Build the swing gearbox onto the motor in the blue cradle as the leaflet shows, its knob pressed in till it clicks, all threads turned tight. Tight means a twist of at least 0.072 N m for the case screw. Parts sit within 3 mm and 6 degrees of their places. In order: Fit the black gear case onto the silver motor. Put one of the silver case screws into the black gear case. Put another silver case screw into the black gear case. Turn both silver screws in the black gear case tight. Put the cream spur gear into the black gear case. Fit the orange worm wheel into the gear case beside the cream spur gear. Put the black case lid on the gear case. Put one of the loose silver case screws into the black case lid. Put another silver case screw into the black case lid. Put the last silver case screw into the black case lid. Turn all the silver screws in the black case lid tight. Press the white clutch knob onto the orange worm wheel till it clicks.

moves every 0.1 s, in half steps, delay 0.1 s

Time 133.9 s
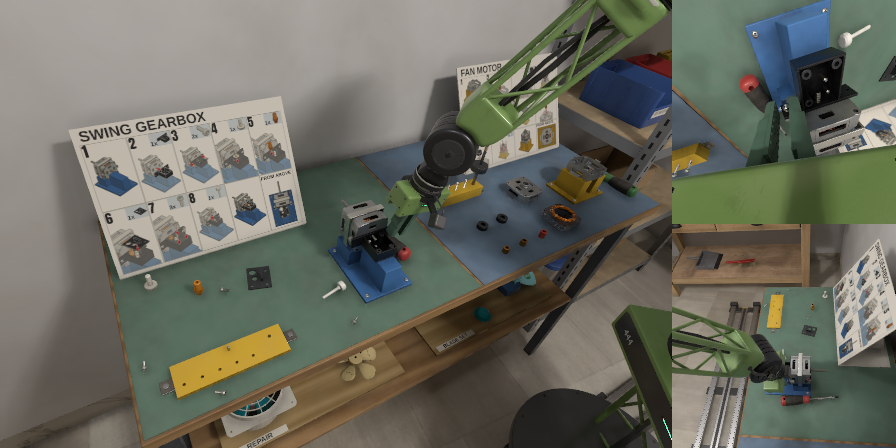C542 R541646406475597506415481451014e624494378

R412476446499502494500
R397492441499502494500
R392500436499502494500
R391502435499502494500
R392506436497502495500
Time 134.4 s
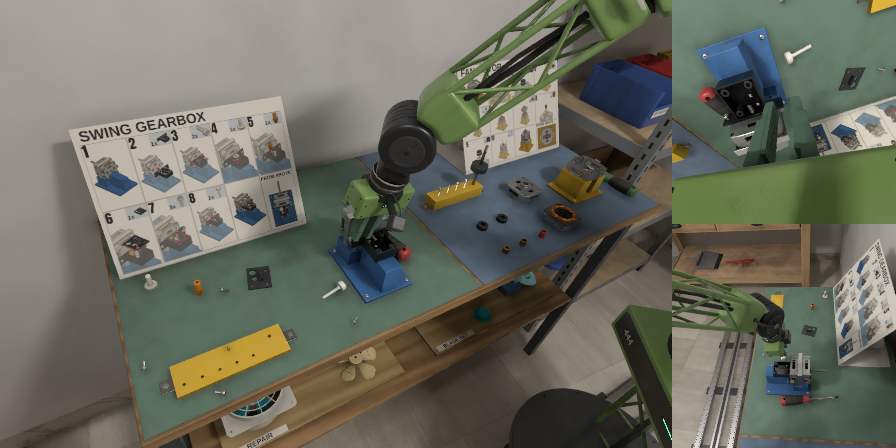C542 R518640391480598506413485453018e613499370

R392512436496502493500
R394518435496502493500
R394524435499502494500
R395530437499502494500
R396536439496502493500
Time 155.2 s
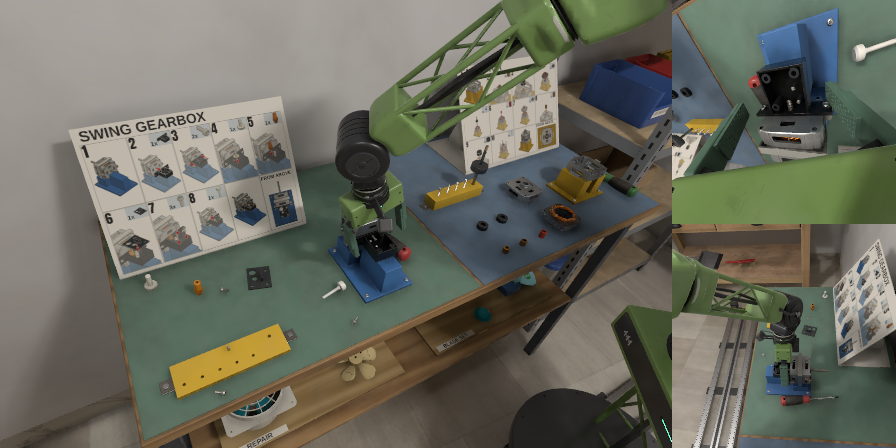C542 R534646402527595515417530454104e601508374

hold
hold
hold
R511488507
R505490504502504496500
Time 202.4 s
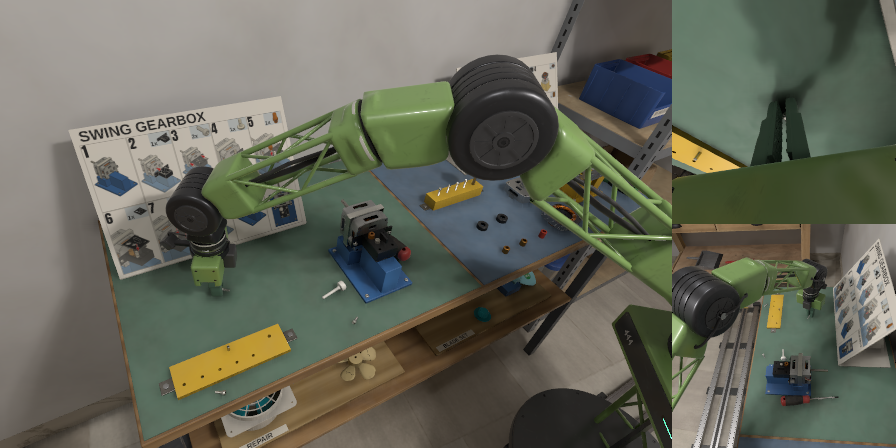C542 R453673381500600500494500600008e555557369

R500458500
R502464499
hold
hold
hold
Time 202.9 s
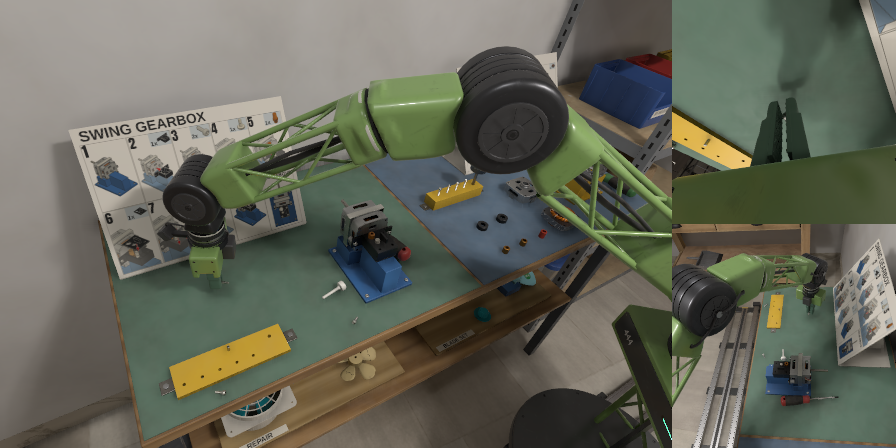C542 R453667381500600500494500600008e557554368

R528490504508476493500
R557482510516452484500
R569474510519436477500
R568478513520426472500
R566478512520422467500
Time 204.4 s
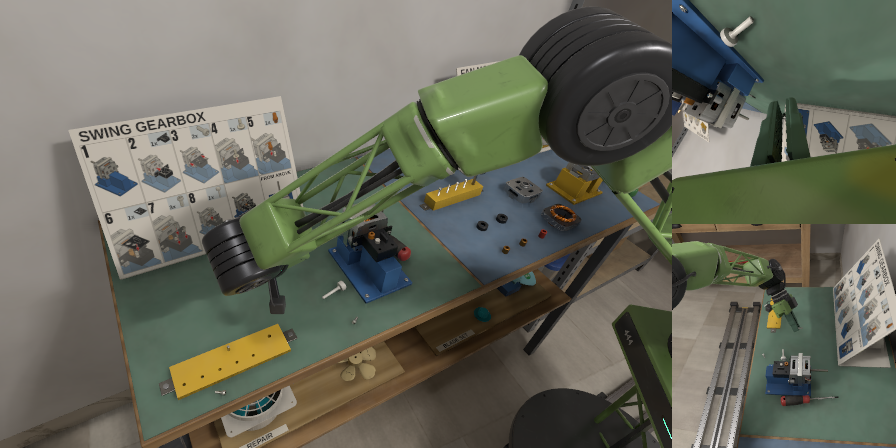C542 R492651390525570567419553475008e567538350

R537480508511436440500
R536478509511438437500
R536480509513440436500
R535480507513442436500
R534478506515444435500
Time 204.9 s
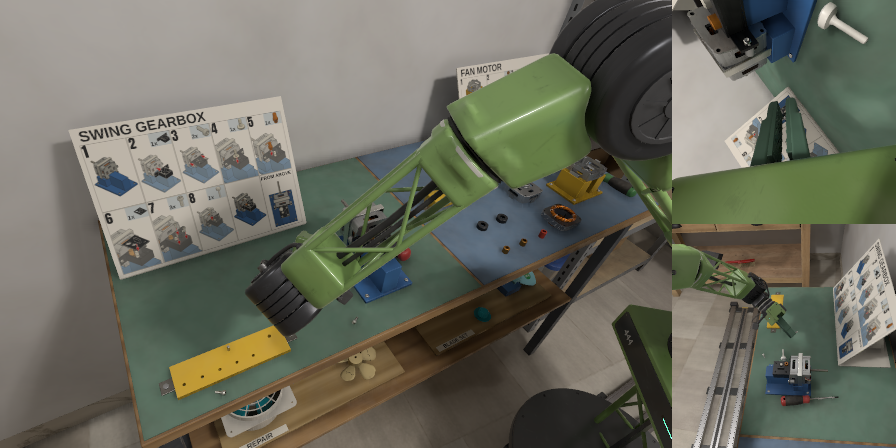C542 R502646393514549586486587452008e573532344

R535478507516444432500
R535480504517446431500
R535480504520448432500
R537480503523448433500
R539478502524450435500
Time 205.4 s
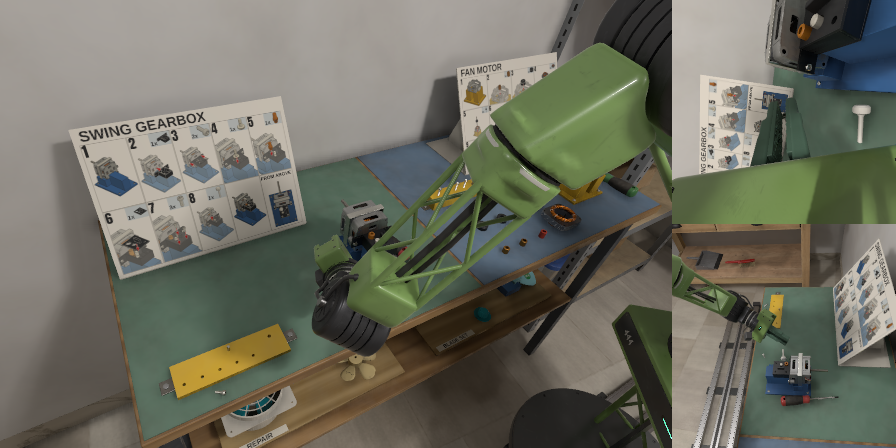C542 R512640394491532594562576480008e580524340

R540478501525452433500
R544480504528454434500
R549480503529454436500
R554484505530458440500
R552490506527464451500
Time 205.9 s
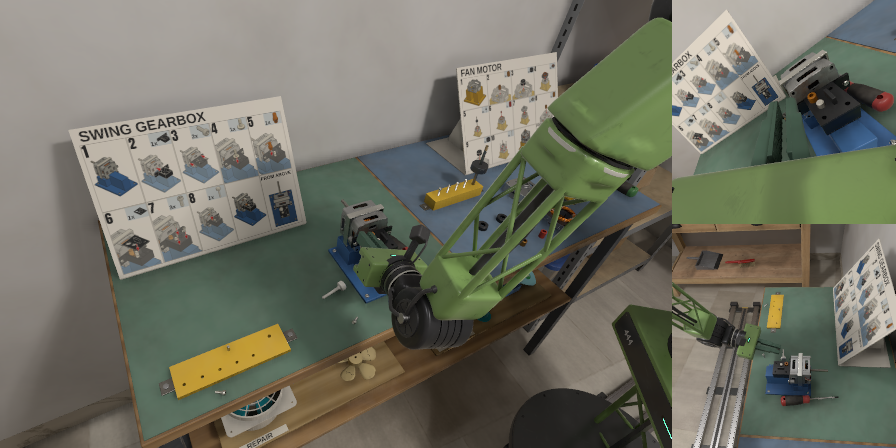C542 R524634395464521591592523531008e590515341

R533506508518476468500
R512518509509488483500
R500518507503494493500
hold
hold
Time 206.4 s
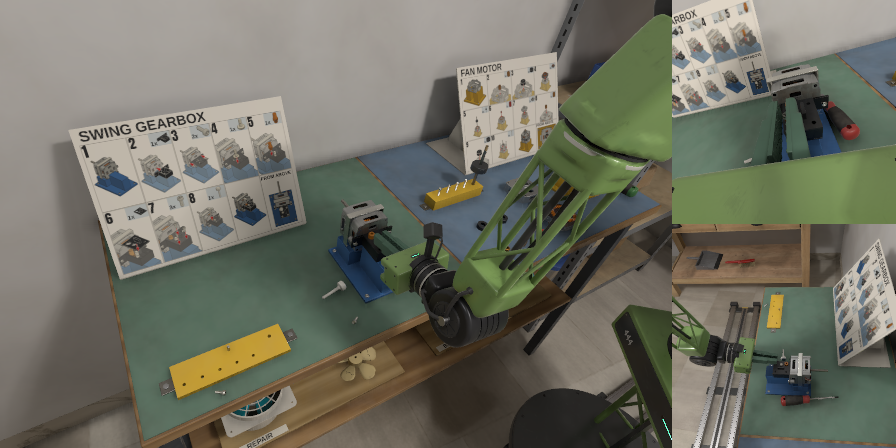C542 R530636397453519586588499548008e592513344

hold
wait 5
R502504499502502499500
R501508497501502497500
R499510498
R500510500
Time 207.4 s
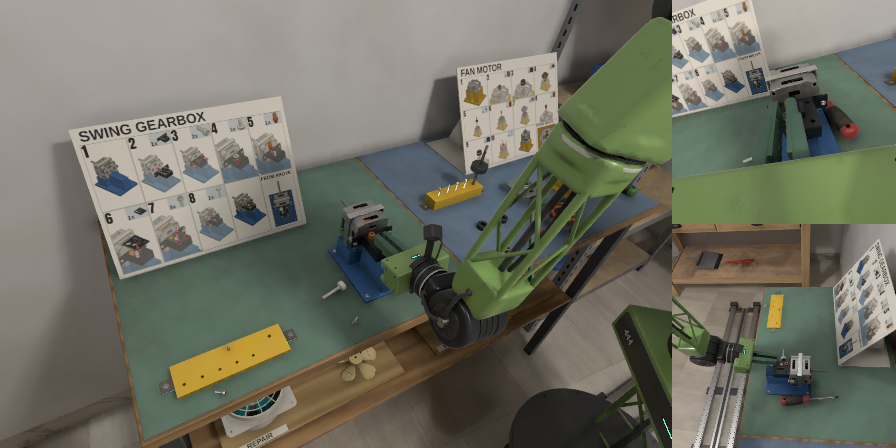C542 R530637396454519587588498547008e591514344

R500510500
R500508500
R500506500
hold
hold
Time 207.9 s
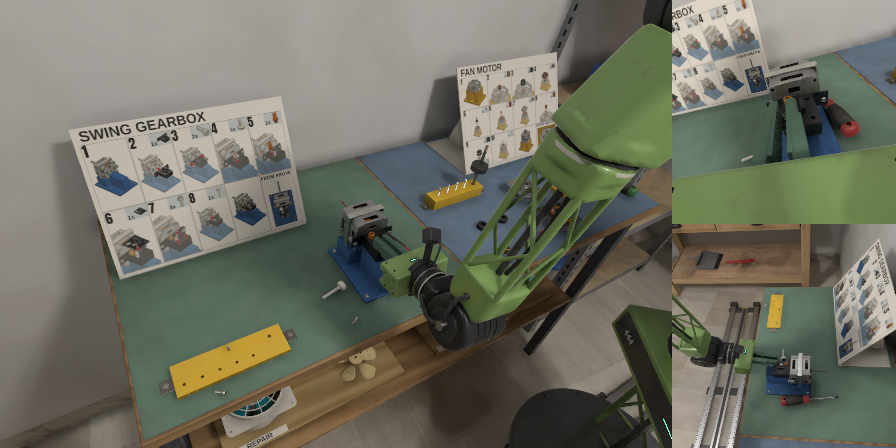C542 R530638396454519587588498547008e589515343

hold
R500504500
hold
R502504499
R499504498
hold
R497504499
R498504501
R499504503
hold
R500504504
R502504503
R503504501
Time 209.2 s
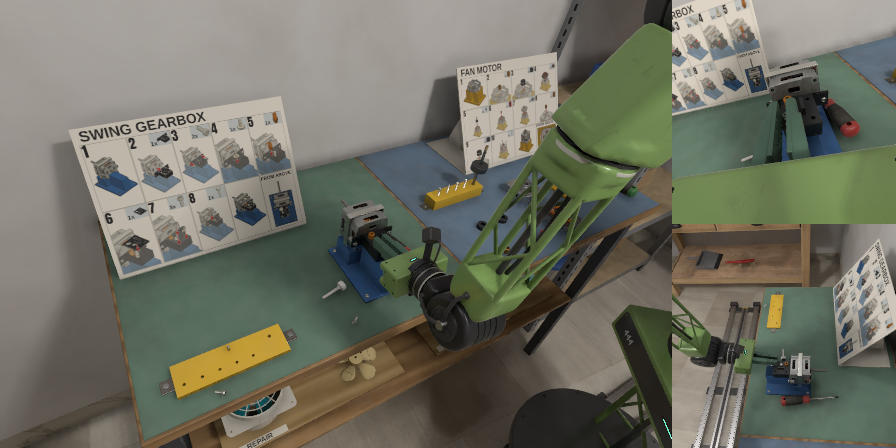C542 R530638397454519587588498547008e590515343

hold
R501500497
R499500498
hold
hold
R500500500
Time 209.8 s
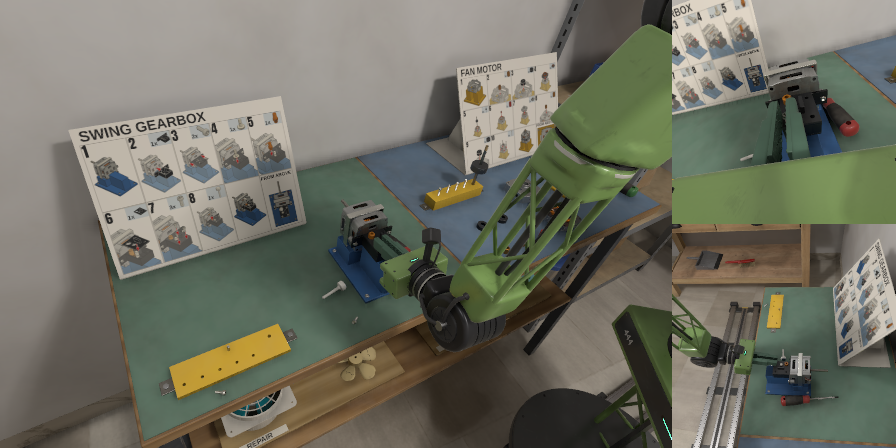C542 R530639396454519587588498547008e589515343

hold
hold
hold
R500502500
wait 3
R500506500
R500510500500500500510
R500508500500500500506
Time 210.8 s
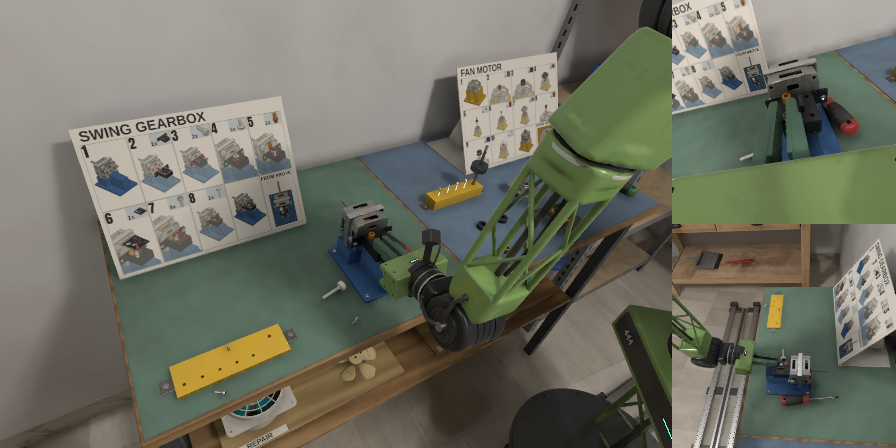C542 R530640397454519587588498547008e589516343

hold
hold
R499496498
R493480492498504504500
R483468482494512506504
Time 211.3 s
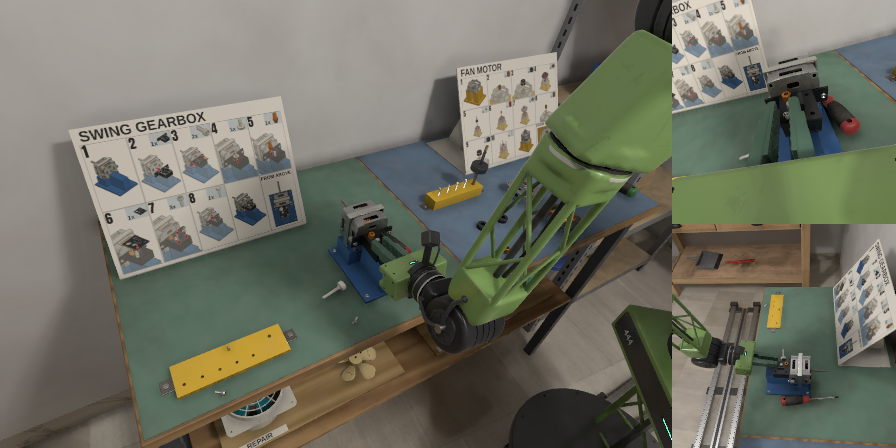C542 R530640396454519587588498547014e588516343

R459482462488528514500
R437510442480542521500
R433528435473550528500
R440530435468556533500
R443534436465560535500
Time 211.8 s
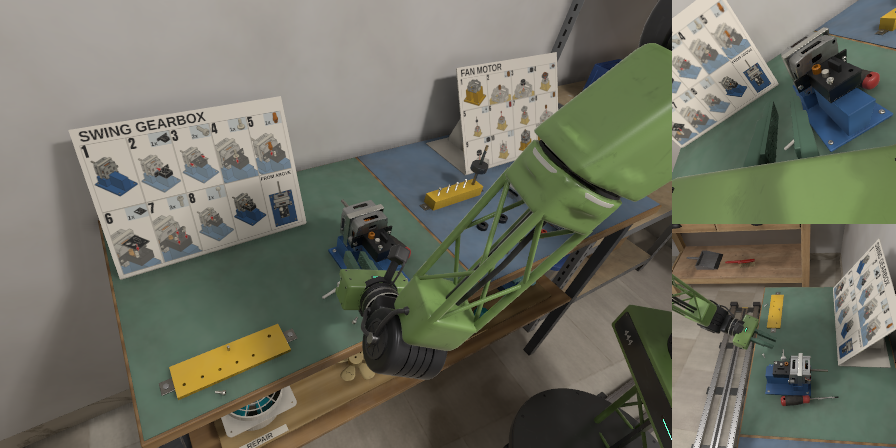C542 R517640383482530594597522512018e586519334

R443536436461560540500
R443534436459560541500
R444536433456560540500
R441538433455560541500
R440536431453560542500
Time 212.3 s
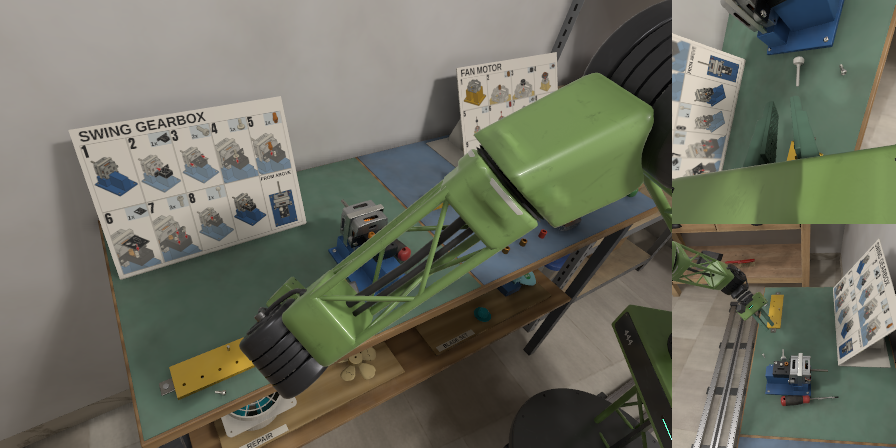C542 R501650365516564575571546446018e576530330

R434538428451558543500
R430536426450558541500
R423534422449556540500
R418536421450554537500
R423530425456544531500
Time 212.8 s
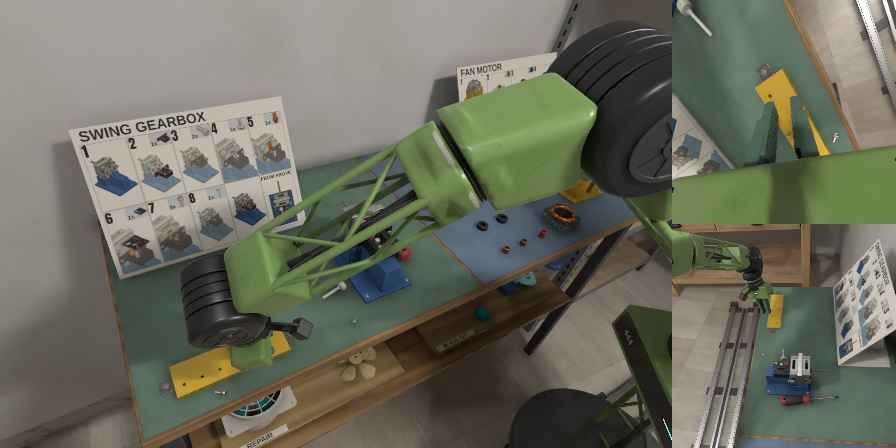C542 R481659343514595528512527404018e569536335

R431526436463534524500
R447520450474524518500
R461514465482516513500
R478508478491508508500
R491504493
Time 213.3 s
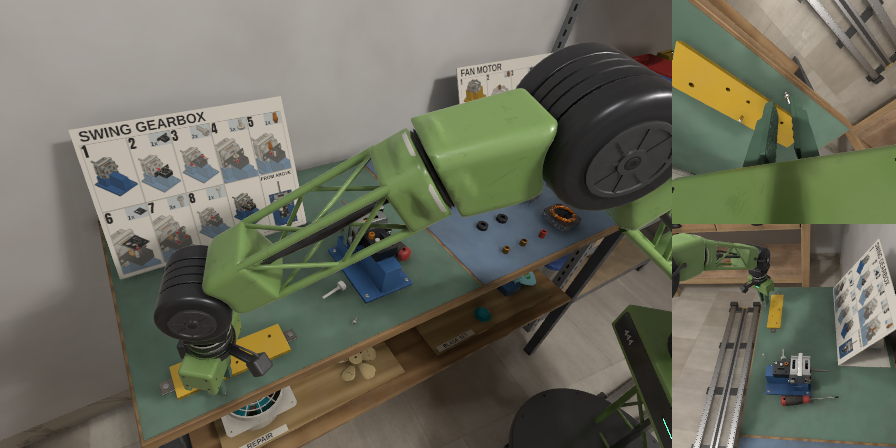C542 R465664328500600501484501401018e564542337

hold
hold
hold
hold
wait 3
R513516499499498498500
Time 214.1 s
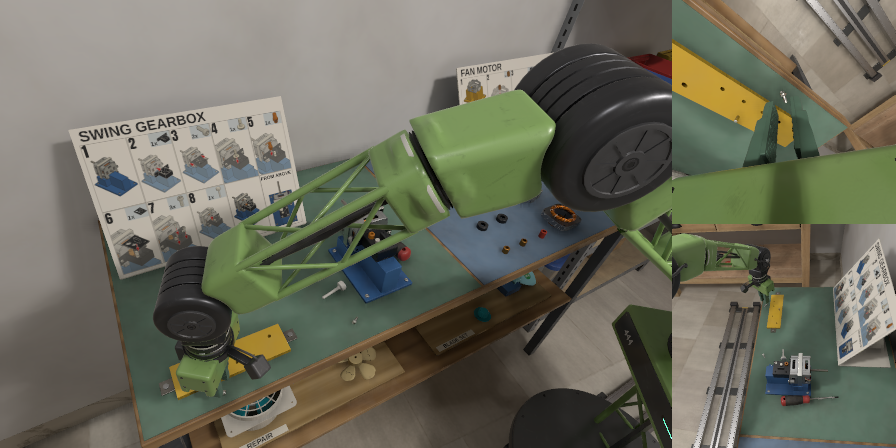C542 R465665328500600500484500401018e564543337

R522530498499496498500
R517532497500496500500
R508526498
R502522499500498500500
R500516500
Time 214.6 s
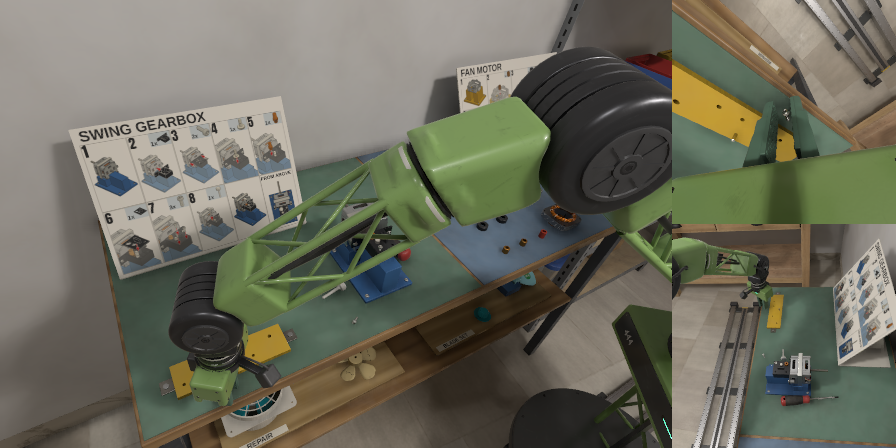C542 R468672328500600500486500401018e564543337

hold
R500506500500500500483
hold
hold
hold
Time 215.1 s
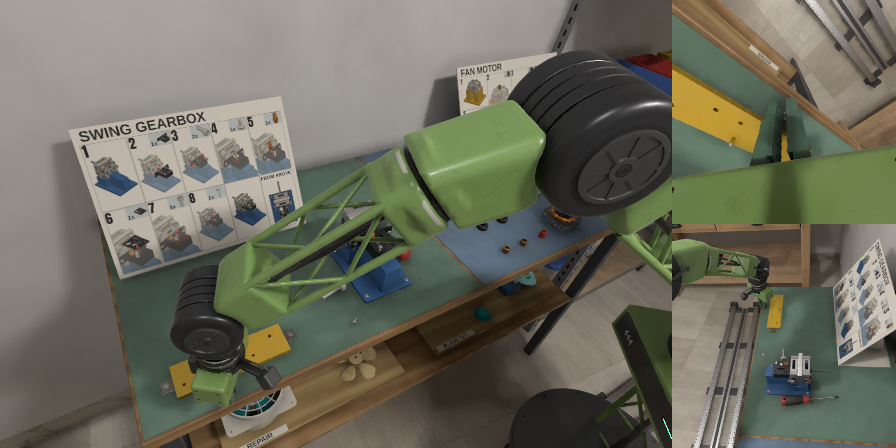C542 R468673328500600500487500401008e563544337

hold
hold
R501490502
R501466502
R500458500
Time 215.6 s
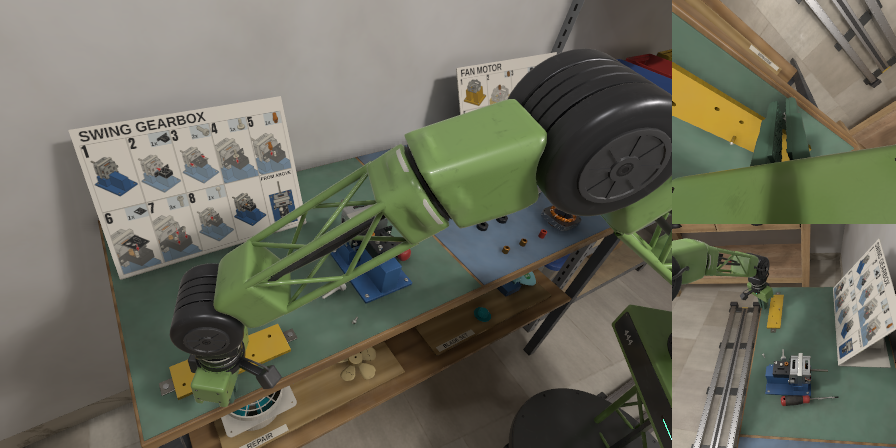C542 R468671328500600500487500401008e563544337

R500478500
hold
R500500500
hold
hold
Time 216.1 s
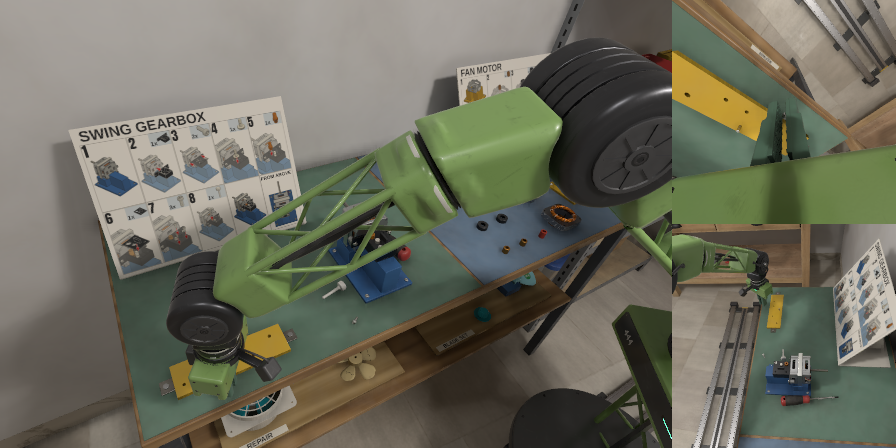C542 R468667328500600500487500401008e565541337

R524490521509492495500
R550478545519484489500
R574464570533470480500
R591458585547458470500
R594452591556450462500
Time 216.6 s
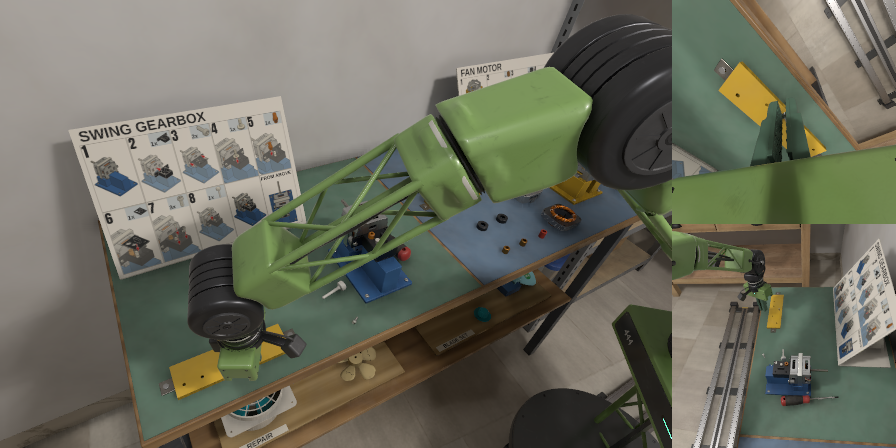C542 R481661339509598519505518402008e569536338

R588450589559444458500
R580452587558440456500
R575448583558438456500
R570450577556438457500
R565452573553436459500
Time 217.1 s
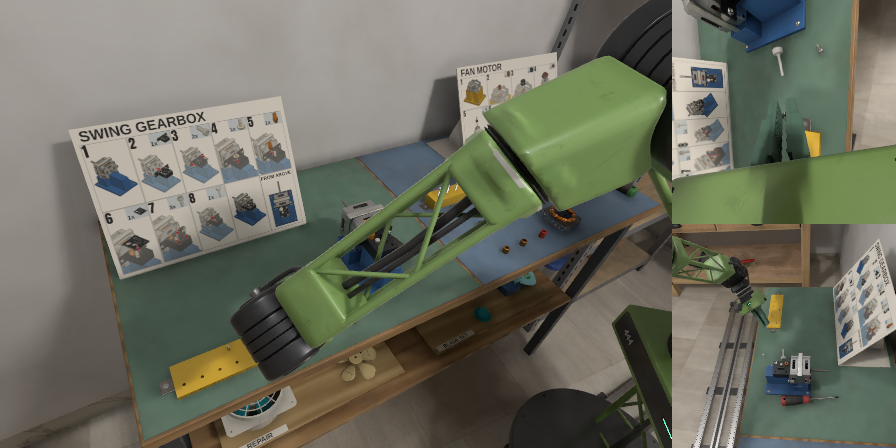C542 R504648363516568572565548441008e577528331

R561454571548436460500
R558458566545436462500
R556466562541440466500
R557470559535444470500
R556476558530446473500
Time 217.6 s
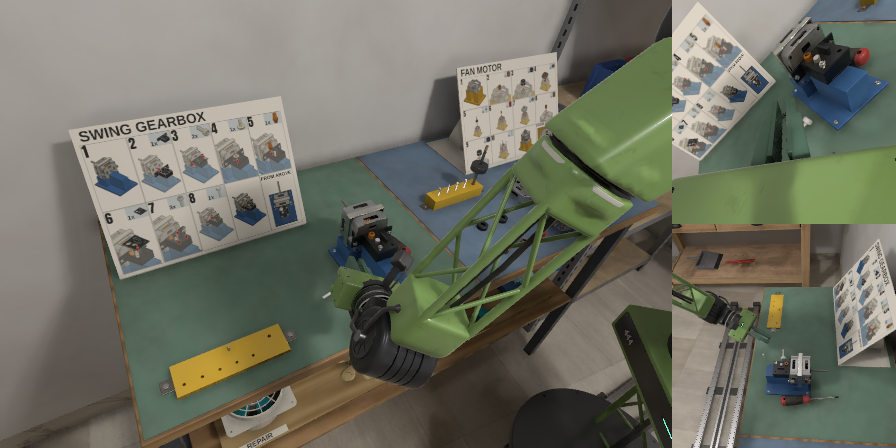C542 R520637382482531593595530508008e587518331

R558478558527448475500
R559484556523452479500
R553492550516462484500
R540504544510474489500
R520516530506486494500
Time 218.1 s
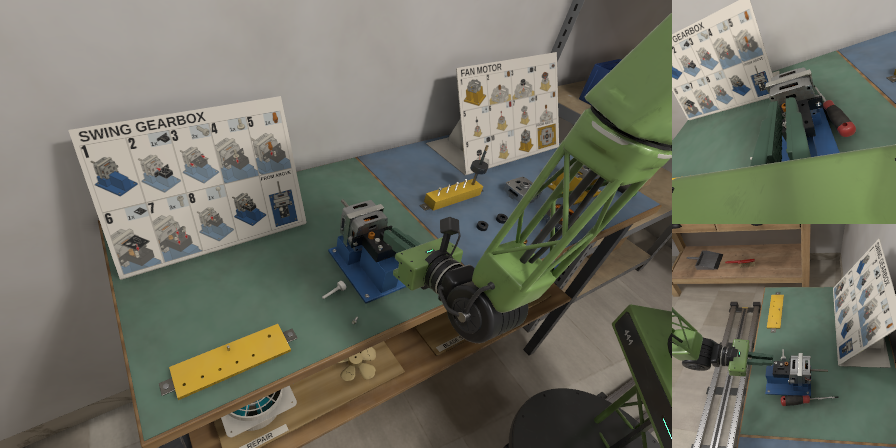C542 R535633396448519583585506552008e596509344

R504522519503494498500
R500514507502498499500
hold
hold
hold
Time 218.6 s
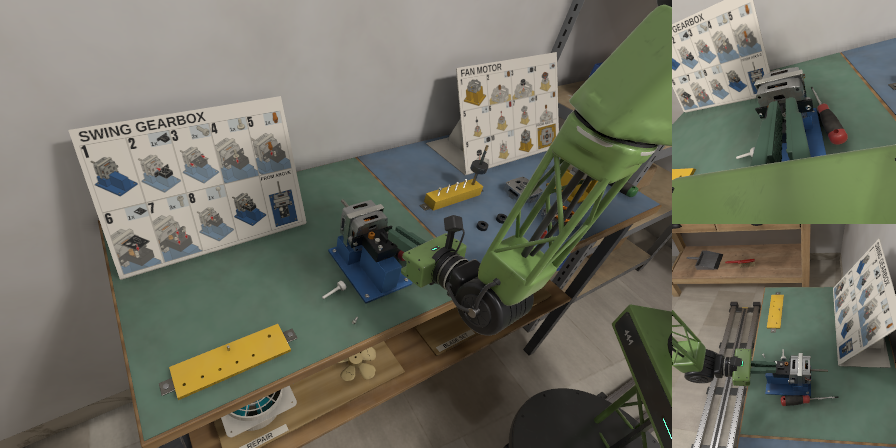C542 R537636400444519581583503556008e594511349

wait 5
R500502500
R500506500503500501500
R498508501
R498508501
R501508502501500502500
